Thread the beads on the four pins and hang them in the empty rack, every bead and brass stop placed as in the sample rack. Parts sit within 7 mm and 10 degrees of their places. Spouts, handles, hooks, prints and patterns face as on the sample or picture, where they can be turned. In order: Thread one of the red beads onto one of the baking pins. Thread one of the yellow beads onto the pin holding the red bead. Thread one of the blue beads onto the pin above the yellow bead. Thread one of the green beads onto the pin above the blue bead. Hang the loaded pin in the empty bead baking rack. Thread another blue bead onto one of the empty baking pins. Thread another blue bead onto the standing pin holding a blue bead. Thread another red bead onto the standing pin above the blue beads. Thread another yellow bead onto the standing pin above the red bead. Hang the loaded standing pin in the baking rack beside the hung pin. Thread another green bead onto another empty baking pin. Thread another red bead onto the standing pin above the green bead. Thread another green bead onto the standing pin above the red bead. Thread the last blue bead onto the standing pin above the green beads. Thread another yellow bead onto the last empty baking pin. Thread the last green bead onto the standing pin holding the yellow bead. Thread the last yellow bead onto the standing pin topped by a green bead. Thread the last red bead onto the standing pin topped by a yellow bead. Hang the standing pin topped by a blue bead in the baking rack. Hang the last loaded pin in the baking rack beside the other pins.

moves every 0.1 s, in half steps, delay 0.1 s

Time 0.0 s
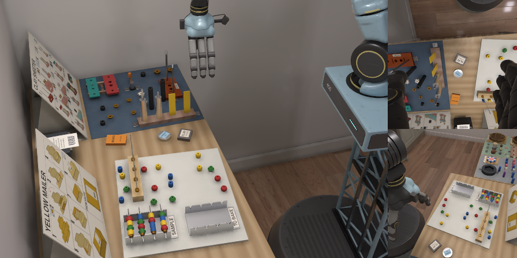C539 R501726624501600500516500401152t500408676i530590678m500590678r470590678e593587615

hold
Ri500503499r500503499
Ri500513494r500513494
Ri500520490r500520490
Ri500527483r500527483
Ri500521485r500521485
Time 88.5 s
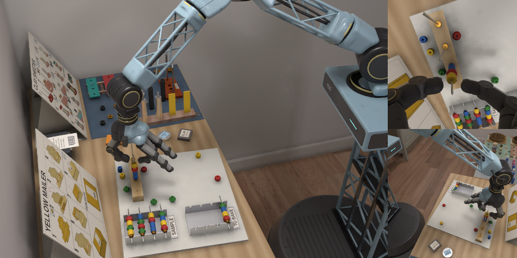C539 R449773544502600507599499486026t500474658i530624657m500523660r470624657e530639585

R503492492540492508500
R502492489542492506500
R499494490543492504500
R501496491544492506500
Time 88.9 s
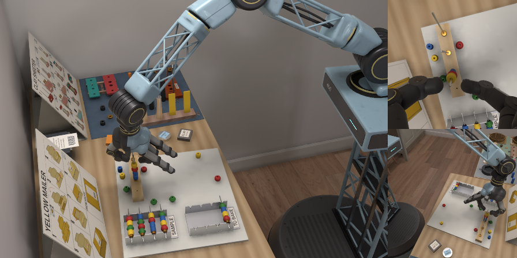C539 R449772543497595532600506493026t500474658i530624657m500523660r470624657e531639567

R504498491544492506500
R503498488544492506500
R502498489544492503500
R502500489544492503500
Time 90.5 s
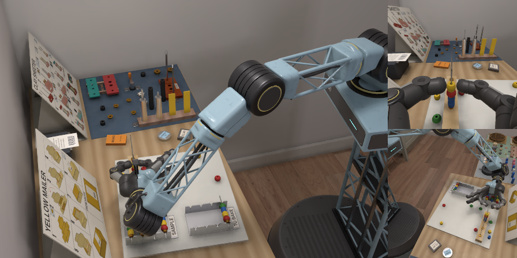C539 R450769538482511598598502518014t500479658i530620661m500516659r470621660e537687514

R501502503518498502500i500505496r500505496
R501500503509500501500i500505496
Rr500503497
Ri500502498
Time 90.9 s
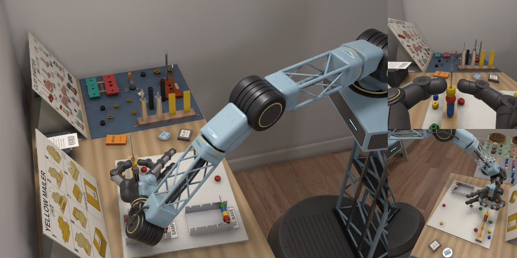C539 R450769539481500598598500519015t500479658i530623658m500518660r470625657e538692512

hold
hold
R497502508
R497502515
R496502521
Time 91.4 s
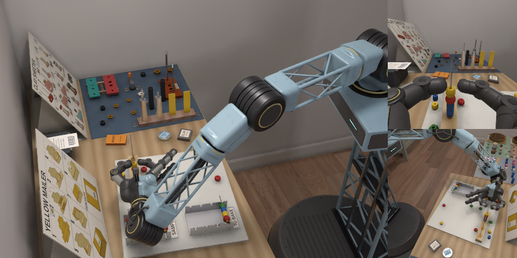C539 R449769539481500598598500519015t500479658i530624657m500518660r470625657e538692513

R496500524
R496500524
R497500519
R498500511
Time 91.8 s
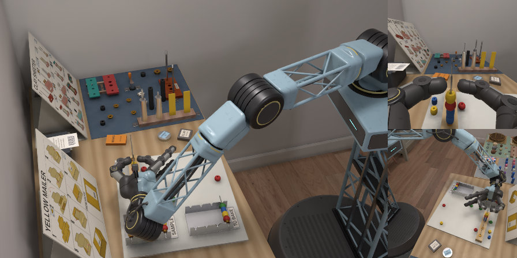C539 R449769544481500598598500519015t500479658i530624657m500518660r470625657e537690515

hold
hold
Rt500504500m500497500
Rt500505500m500495500
Rt500505500
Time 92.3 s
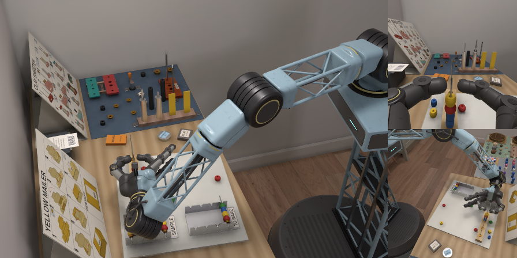C539 R448769545481500598598500519012t500481658i530624657m500517660r470625657e537690515

Rt500504500m500495500
Rt500504500m500495500
Rt500504500m500495500
Rt500504499m500495500
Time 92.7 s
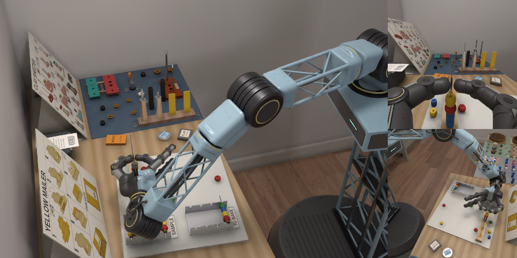C539 R448769545481500598598500519001t500486658i530624657m500511660r470625657e537690515

Rt500504499
Rt500501499m500498499r500499501
Rt500503498i500495504m500495497r500494505
Ri500493506r500493506
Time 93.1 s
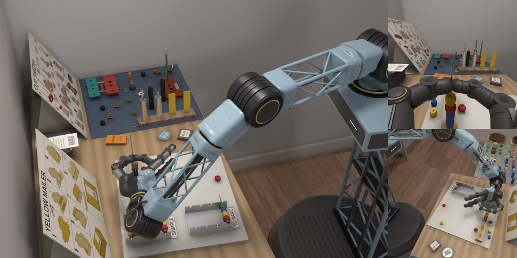C539 R448769545481500598598500519000t500489658i530624657m500507660r470624657e537690515

Ri500492506r500492506
Ri500492506m500495497r500492506
R499498502i500492506r500492506
R499486502i500492505r500492505
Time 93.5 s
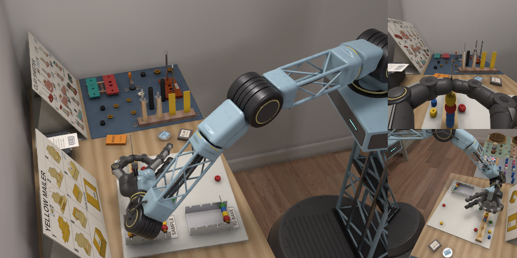C539 R448769545481500598598500519000t500489657i530614665m500507660r470615665e537690515

R502470501i500492505r500492505e500468507
R503458499496500499500i500492505r500492505
R508456498492502497500i500492505r500492505
R527464492482504495500i500492505r500492505
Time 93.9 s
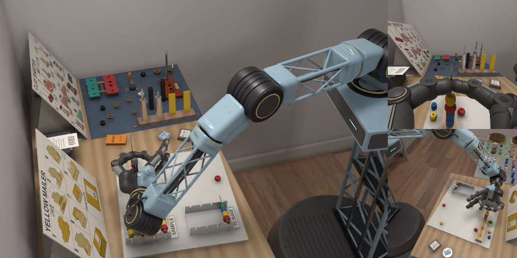C539 R449764545481502598598500519000t500489657i530605671m500507660r470605671e537682516

R549474484472504491500i500496502m500496498r500495502
R565484478465506491500i500499500r500499500
R570494477462506489500i500502498r500503498
R573502474460506488500
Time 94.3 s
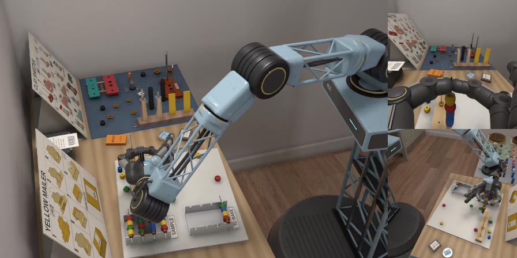C539 R459760541484521597599498517000t500489657i530599674m500507660r470599674e540662519

R574504475460506488500i500503498r500503499
R574510475459508489500
R574514475457508488500
R573516477457506488500
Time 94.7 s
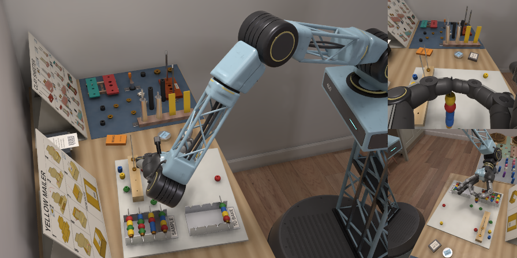C539 R474762536489547588599495514000t500489657i530602672m500507660r470603673e543644527

R573518477458504487500
R573522477458506487500
R572524476458506487500
R570526477459506489500e503450567
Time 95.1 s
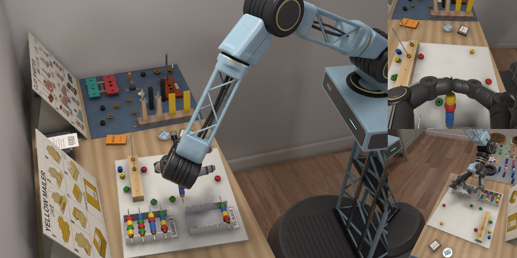C539 R487765531495567574599492514000t500489657i530602672m500507660r470603673e546633534

R568530478459504489500
R565536478457504488500
R561540481457504488500
R554546483459504489500
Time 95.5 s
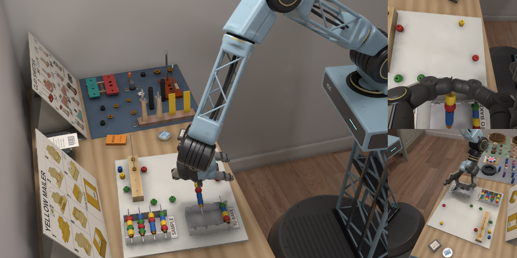C539 R502773525502586550598489514000t500489657i530602672m500507660r470603673e547623549

R545550487461504491500
R528546490469504492500
R514536497478502493500
R504522498488500497500
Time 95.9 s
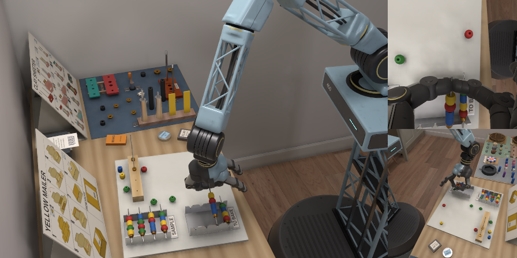C539 R510782522508595530598487515000t500489657i530602672m500507660r470603673e543623558

R500508500494500498500
hold
hold
hold
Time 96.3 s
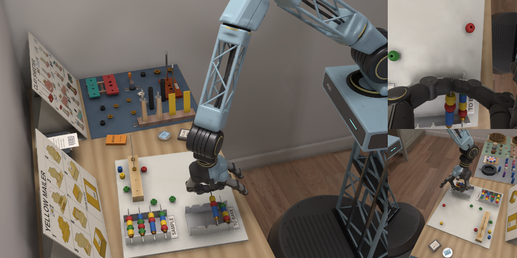C539 R511783522509596526598486515000t500489657i530602672m500507660r470603673e543624560

hold
R502512501496500499500
R502524501494500498500
R502526501491500499500
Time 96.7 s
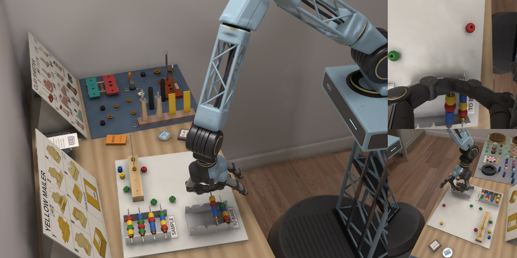C539 R511785522510596525598486515000t500489657i530602672m500507660r470603673e542625561

R501520496491500499500
R499516497489500498500
R500516500488500497500
R499516502485500497500
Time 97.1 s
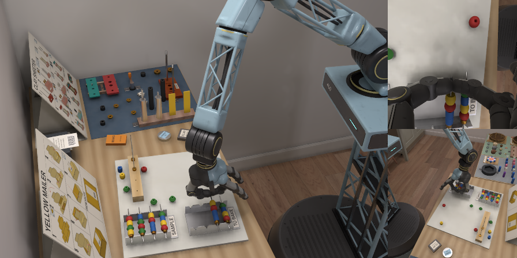C539 R511789522511598519598486516000t500489657i530602672m500507660r470603673e539627565

R501514503485500497500
R499514504485500497500
R499516504483500496500
R501514503484500499500
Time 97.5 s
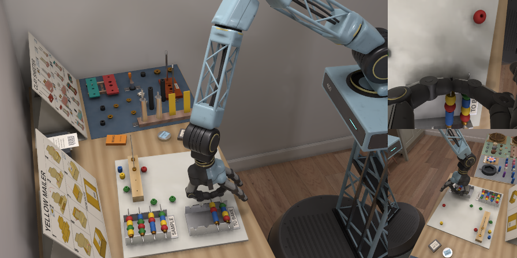C539 R511792522513599509597486517000t500489657i530602672m500507660r470603673e536629572

R499512504487500498500t500502499i500501500m500497498r500500499
R500506500491500499500t500501500m500499500r500500499
R500504500t500499500i500499500m500501500r500501500
Ri500499500r500501500
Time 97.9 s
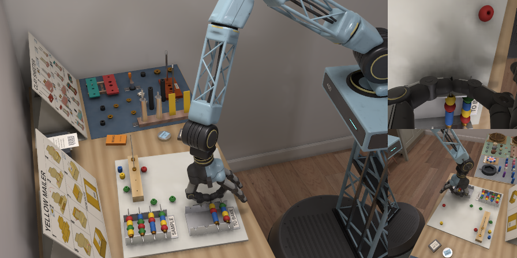C539 R511794522514599501597486519000t500489658i530603672m500507660r470602672e535631577

Rt500498500m500501500
Rt500497500i500507496m500504500r500505497
Rt500493500i500512493m500507500r500513491
Rt500492500i500513492m500509500r500516489
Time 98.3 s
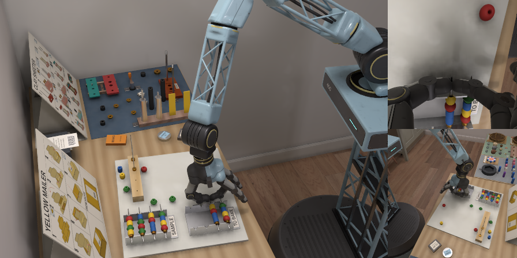C539 R511795522514599501597486519000t500487658i530606670m500510660r470606671e535631578

Rt500494500i500512492r500514490
Ri500510492r500509493
Ri500508494r500505496
Ri500505496m500501500r500502498
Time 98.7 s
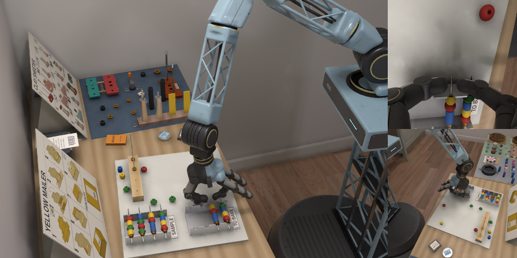C539 R511795522514599501597486519014t500480658i530621660m500517660r470622659e535631578

Rr500503497
hold
Ri500501498r500503497
hold
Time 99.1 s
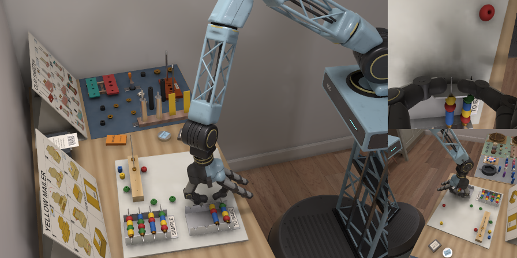C539 R511795522514599501597486519015t500480658i530623659m500518660r470622659e535631578

Ri500504496
Ri500505496
hold
Ri500503497
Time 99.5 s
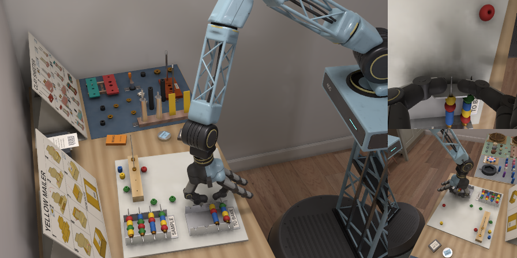C539 R511795522514599501597486519015t500479658i530623658m500518660r470622659e535631578

hold
R500496500t500498500m500502500
R500486500t500495500m500505500
R497474501t500492500m500508500
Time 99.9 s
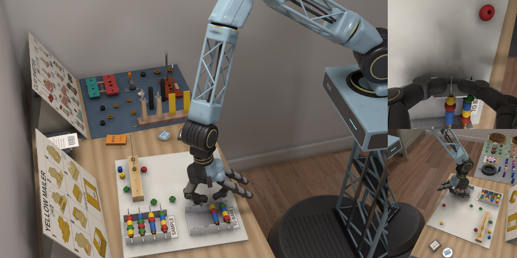C539 R511794522514599501597486519017t500479658i530625657m500519660r470622659e535630578

R483472501
R463476502
R435486500
R415492501
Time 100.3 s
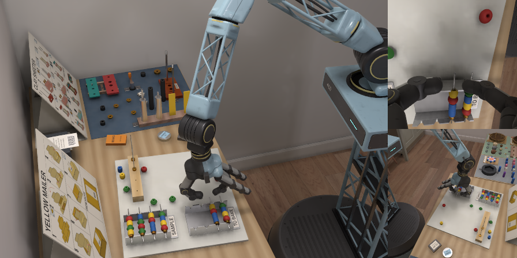C539 R506789522514599501597486519031t500472657i530625657m500526660r470622659e535630581

R402498502
R397500503
R395506502502494501500
R395510502503486499500
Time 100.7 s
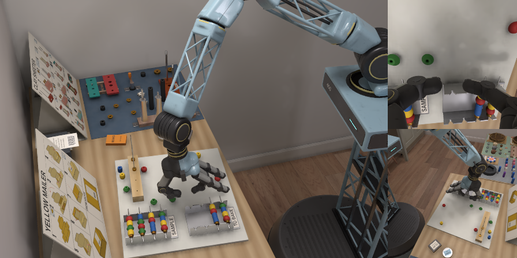C539 R486789522515599501597485519031t500472658i530625657m500526660r470622659e530640583

R402516502503482499500
R414522503503484499500
R438526502503488499500
R464524500502492501500
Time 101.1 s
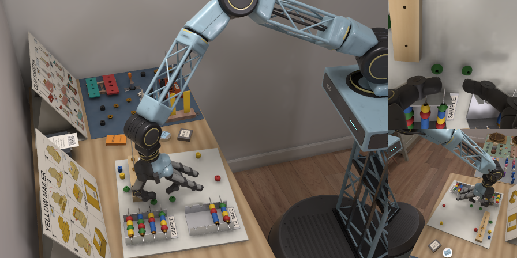C539 R467792523516599505594483529031t500472658i530625657m500526660r470622659e523654581

R484516499502494501500
hold
hold
hold
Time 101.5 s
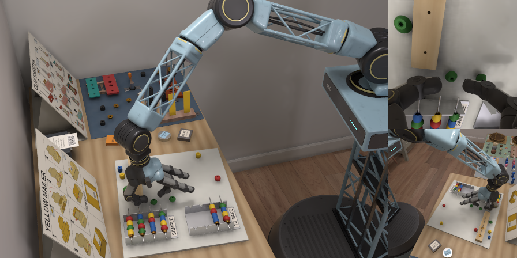C539 R464795523516598506593483532031t500472658i530625657m500526660r470622659e522657579

hold
R503510502
R503520502
R503526502
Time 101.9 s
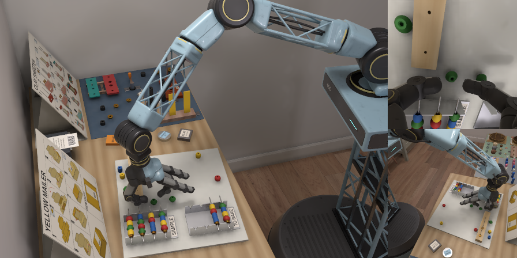C539 R465796523516599506593483532031t500472658i530625657m500526660r470622659e522658579

R502522501
hold
hold
hold
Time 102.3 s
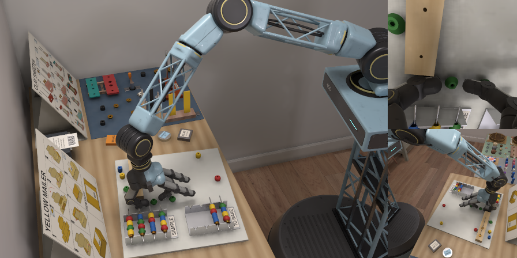C539 R465800523516599506593483532031t500472658i530625657m500526660r470622659e522659579

Rt500506500m500496500r500503497
Rt500507500m500493500
Rm500490500
Rm500495500r500503497
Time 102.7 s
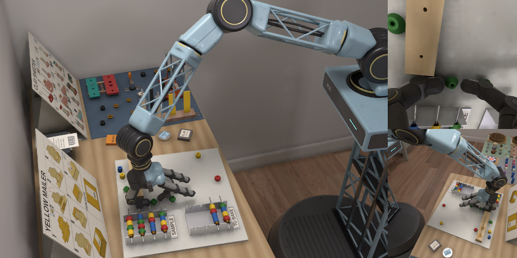C539 R465799523516599506593483532020t500477658i530625657m500520660r470622660e522659579

Rm500495500
Rt500502500m500497500
Rt500503500
Rt500500499i500499501m500498499
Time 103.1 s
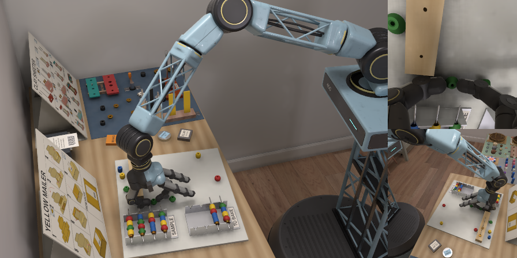C539 R465799523516599506593483532014t500479658i530625657m500517661r470621660e522659579

Rt500501498i500495504m500495497r500501499
Rt500502498i500493506m500494496r500496503
R500496500t500503499i500492506m500494497r500493506
R500484500i500492506r500493505
